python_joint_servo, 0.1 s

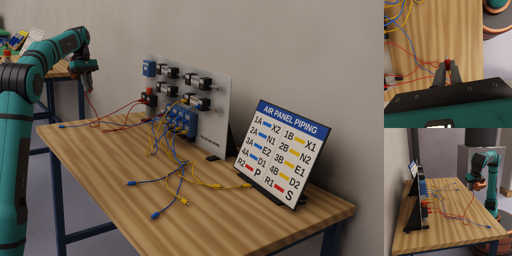R joints -64 16 69 -15 109 -48, 414 609 222, 11 -34 -93, -94 -33 0, 13. Base. Camera 193 -1059 617, 38 87 -32, 92 -38 5
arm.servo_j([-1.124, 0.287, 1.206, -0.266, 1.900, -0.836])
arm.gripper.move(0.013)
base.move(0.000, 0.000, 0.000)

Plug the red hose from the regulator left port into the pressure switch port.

arm.servo_j([-1.139, 0.310, 1.126, -0.327, 1.884, -1.084])
arm.gripper.move(0.000)
